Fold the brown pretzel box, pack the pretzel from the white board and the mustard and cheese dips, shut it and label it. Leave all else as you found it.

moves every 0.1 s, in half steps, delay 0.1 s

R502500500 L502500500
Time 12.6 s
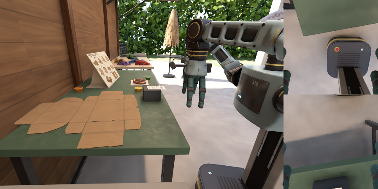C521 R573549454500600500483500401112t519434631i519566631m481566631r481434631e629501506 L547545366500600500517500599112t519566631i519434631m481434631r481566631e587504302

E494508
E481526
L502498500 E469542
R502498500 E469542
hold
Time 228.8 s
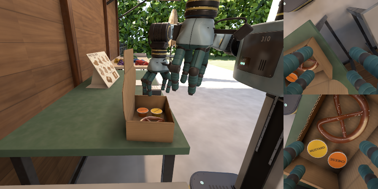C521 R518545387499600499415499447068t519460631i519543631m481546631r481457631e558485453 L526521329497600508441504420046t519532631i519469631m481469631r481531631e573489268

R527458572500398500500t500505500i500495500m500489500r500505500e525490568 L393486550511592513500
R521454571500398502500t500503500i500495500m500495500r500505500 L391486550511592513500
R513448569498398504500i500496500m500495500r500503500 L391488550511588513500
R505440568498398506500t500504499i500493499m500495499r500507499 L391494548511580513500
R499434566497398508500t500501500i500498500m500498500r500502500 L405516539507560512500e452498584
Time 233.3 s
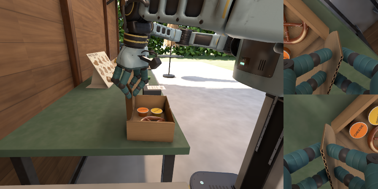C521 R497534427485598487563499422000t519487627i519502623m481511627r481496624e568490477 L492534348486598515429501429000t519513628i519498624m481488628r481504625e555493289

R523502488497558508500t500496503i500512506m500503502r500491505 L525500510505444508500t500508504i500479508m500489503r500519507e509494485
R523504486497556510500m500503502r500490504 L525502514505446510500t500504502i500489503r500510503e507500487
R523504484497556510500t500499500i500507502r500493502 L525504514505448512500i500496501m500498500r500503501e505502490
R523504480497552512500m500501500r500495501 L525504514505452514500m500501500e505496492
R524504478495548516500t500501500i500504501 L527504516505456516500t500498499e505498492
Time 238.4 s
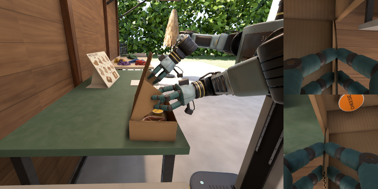C521 R514542415430571507487496401000t518487629i519499627m481500628r481487629e572492484 L513547359403523495506504400000t518513628i519501627m481500628r481513630e554505292

R532532496501500538500 L522536500501500538500e500564528
R530534496501498538500 L520538499501500540500e506572524
R528532496501498536500 L518538499501500538500e511574519
R522524494500498526500 L514528499e511556513
R514512495 L508516499501500516500
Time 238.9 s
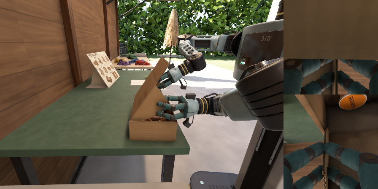C521 R519549414414551507488494401000t518487629i519499627m481500628r481487629e571497483 L517553359400498495505506400000t518513628i519501627m481500628r481513630e554516298

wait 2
L502502500
hold
R502498500500500500500
L502502500498500500500
Rt501520490r500534477 Li500526479r500465475
hold
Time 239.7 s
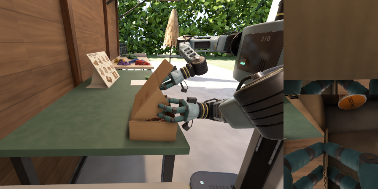C521 R520550414412547507488493401000t519487629i519499627m481500628r481487629e571500483 L518554359400493495504507400000t518513628i519501627m481500628r481513630e555521298

Rt500517492i500476482m500475481r500530482
R502498498t500508497i500489493m500489493r500514494 L502502498496504500500
Rt499499500i500501500m500501500r500499500 L502502494494508500500e507498481
R504498498t500497500i500503500m500503500r500497500 L501502492492510501500
R506496498t500496500i500504500m500504500r500496500 L503502490490512501500e514498467
R520486499501500484500t500484501i500525502m500525502r500485501 Le510498475
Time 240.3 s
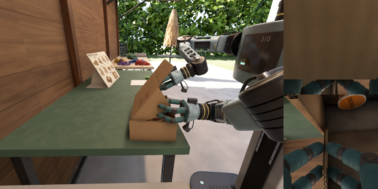C521 R521550414412547507488493401002t518484629i519501628m481502628r481484630e571500483 L518554359400493499501505400000t518513628i519501627m481500628r481512630e555520296

R538474499501500462500t500468501i500537503m500537503r500469500 L502500494494506500500
R556464498500500444500t500460498i500538502m500538502r500464499
R566460501497498434500t500472498i500527501r500480500
R559464532493480434500t500496500m500514500r500494500
R543472569485456439500t500509502
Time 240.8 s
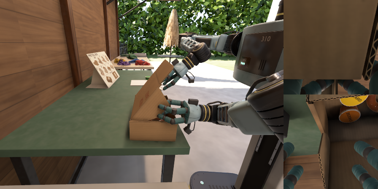C521 R529545414429570507487496401081t518444629i519541631m481541631r481452630e573495485 L518555358400493503497501400000t518513628i519501627m481500628r481512630e557520293

R519472593484436447500m500503500 Li500525480m500529475
R497466596487424457500t500506501
R470448576497418466500
R450434552508414473500
R436424533518410477500
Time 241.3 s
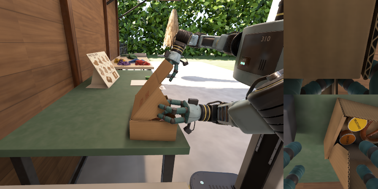C521 R531539430460589479529491405074t518455631i519545631m481545631r481454631e597494502 L518554358400493503497501400000t518513628i519501627m481500628r481512629e557519293

R432420523523410480500e426460455
R429420519527408480500e413452440
R431420517527410482500
R434422499527410482500
R440426472527414482500
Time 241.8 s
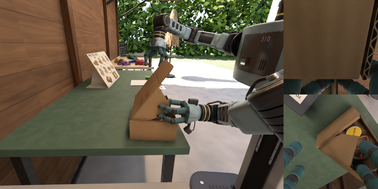C521 R517524435488597479578495437074t518455631i519545631m481545631r481454631e585487494 L518554358400493503497501400000t518513628i519501627m481500628r481512629e557520293

R455440431525426484500
R474458390521440488500
R488470363518452493500e430468369
R495478348514460493500e442472362
R496480346512464495500e451476351
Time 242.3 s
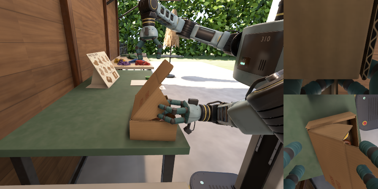C521 R510514419506599491597492477074t518455631i519545631m481545631r481454631e567479472 L518554358400493503497501400000t518513628i519501627m481500628r481512629e557520293

R497484348512466495500e462484342 Lt501481491i500525482r500465475
R499506378510472495500e476498371
R500534418506482498500
R501540458
R501528484
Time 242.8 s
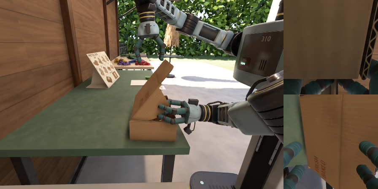C521 R509515394511599500599489496074t518455631i519545631m481545631r481454631e560476445 L518555358400493503497501400000t519513628i519501627m481500628r481512629e557519293

hold
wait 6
R502500502
hold
hold
R518510501
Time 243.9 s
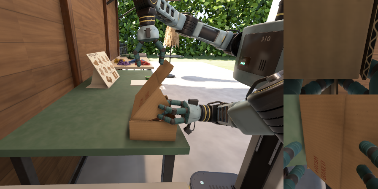C521 R509517393511599500599489497074t518455631i519545631m481545631r481454631e559478444 L518555358400493503497501400000t519513628i519501627m481500628r481512629e557519293

R534522499500502500500
R546532495
R545538489
R541542483m500501500
R535548479i500501500
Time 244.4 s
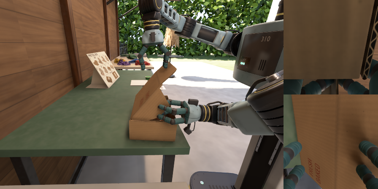C521 R514521392510599500599490496074t518455631i519544631m481544631r481454631e559480449 L518555358400493503497501400000t519514629i519501627m481500627r481512629e557520293

R526556478e496518504
R518560479
R507562483500500496500
R495562486499500492500
R487560491499500492500m500498501
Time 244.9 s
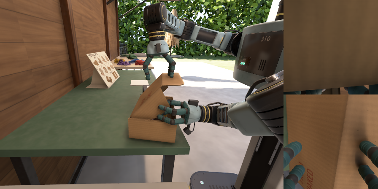C521 R519531389512599499599488496075t518455631i519546631m481548630r481454631e558483450 L518555358400492503497502400000t519513629i519501628m481501627r481513630e557520293

R486554495500502494500i500498500m500497501
R488540497i500496501
Ri500494501m500496501 Li500525480m500528477r500464473
R496512502500500502500i500493501m500495501
Ri500492501
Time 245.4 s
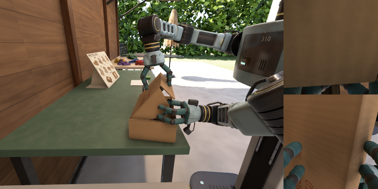C521 R517539387518598499598482496079t518455631i519550630m481548631r481454631e557488446 L518555358400493503497502400000t519513629i519501628m481501627r481513630e557520293

Ri500492501m500495501
Ri500492501
Ri500492501m500496500
Ri500492501
Ri500492501
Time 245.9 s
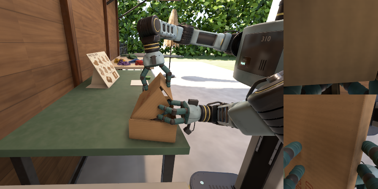C521 R517540387518598499598482496076t518455631i519546631m481545632r481454631e557488446 L518555358400493503497502400000t519513629i519501627m481501627r481513630e557520293

hold
hold
R502502500500502502500m500499500 Lt500482491i500523483m500527478r500466475
R506502500500504504500i500496500 Lt500491496i500512493m500514491r500481491e504506496
R512504499500508504500m500500499 L504498502t500501500i500499500m500499500r500501500
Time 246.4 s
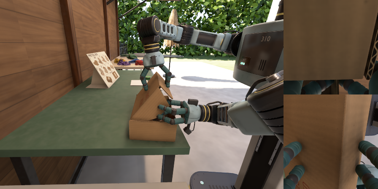C521 R517540387517598499598483496072t518455631i519543632m481543631r481454631e557488446 L518555358400494503497501400000t519514629i519501627m481500627r481512629e557520293

R516504497500512504500i500497500 Lt500502500i500498500m500498500r500502500e511514487
R516504497500514504500m500501500r500501500 L508498501500502500500t500504500i500496500m500496500r500504500
R514504497i500498500 L528498498500508496500t500512501i500479502m500479502r500512500e522514470
Ri500498500r500503500 L550500494499516492500t500528501i500463502m500463502r500528500e533514453
Rt501503500i500499500 L568500493497522488500t500524502i500465503m500466503r500524501e546516440
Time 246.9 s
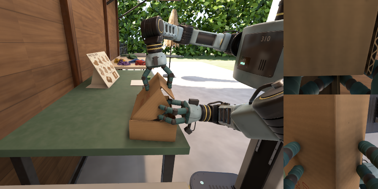C521 R519541387515599499598485489075t518453631i519544631m481545631r481453631e557488449 L520555358400495505495501400016t519522630i519491629m481490629r481520630e560522289

Rt501504500 L573500486497522486500t500513500r500516500e559518431
Ri500495500m500495500r500505501 L566498467503510484500t500502500r500505500e571518425
Rt500506500i500489500m500489500r500510501 L548500440506494479500r500501500e578512422
L510500419512474477500i500498500
Ri500491500m500491500r500508500 L471500408516460475500
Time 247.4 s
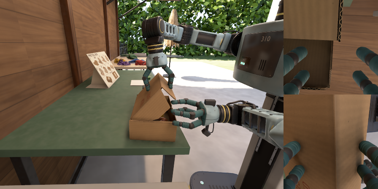C521 R519541387515599499598485489074t519454631i519544631m481545631r481455631e557488449 L531555354401505513487503401063t519540631i519461631m481461631r481540631e570525277

Rt500503501i500496500m500497500r500505500 L448500396520450472500
Rt500501501i500499500m501500500r500503500 L440498390516448471500
Ri500501500m500502500r500502500 L441494402498466472500
Rt500499500r500501500 L442492426474492474500
Rm500501500 L447488464450522478500
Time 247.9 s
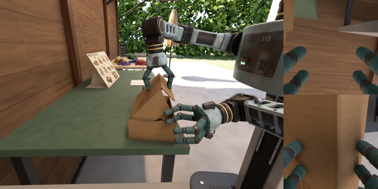C521 R519541386515599499598485488070t519455632i519541631m481542631r481456631e557488449 L523556333404523486517512402063t519540631i519461631m481460631r481540631e578520268

Ri501500500r501500500 L448486498436542481500
Rr500499500 L432484527429556483500
Rt500499500 L413484545428562481500e484454499
L415486546432568477500
L433486543441572468500
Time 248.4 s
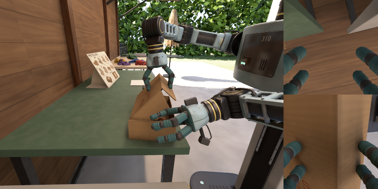C521 R519541386515599499598485488073t519454631i519543631m481544631r481455631e557488449 L510554332406533498492471405064t519540631i519461631m481460631r481540631e581511263

Ri500499500 L466488533453574459500
Rt500501500i500502500m500501500 L496488524462576451500
L515488519470576446500
L523488518474576442500
L526488520476576442500
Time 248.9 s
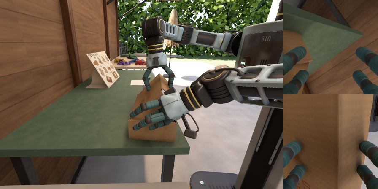C521 R519541386515599499598485488075t519454631i519545631m481546631r481455631e557488449 L503554338425562525440453436064t519540631i519461631m481460631r481540631e583501261

L526488522475576440500
L528490522473576440500
Rm500498501 L530494526473576440500
Ri500499500 L528506532476572444500
L527518538478562449500e416484579
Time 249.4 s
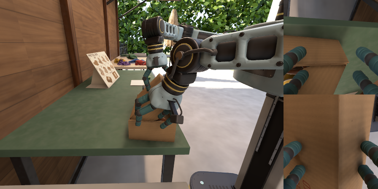C521 R519541386515599499598485488076t519455631i519546631m481547631r481455631e557488449 L509554341477591536403481488064t519540631i519461631m481460631r481540631e573492269

L523536542485542465500
Ri500498501m500497501 L517548543493524481500
Rm500496500 L510550531
L505544518
Ri500497500 L505530508
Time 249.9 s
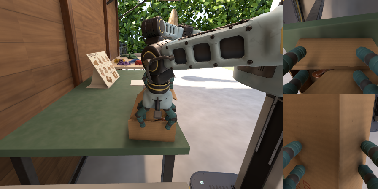C521 R519541386515599498598485488076t519455631i519546631m481547631r481455631e557488449 L513560348503595531401500512064t519540631i519461631m481460631r481540631e564493277

Rm500496500
hold
hold
R500512504501498516500t500504500i500499500m500498500r500505500e503492516 Lm500499501r500500501
R504524506502498532500i500500499m500499500e506488532 Lm500498501
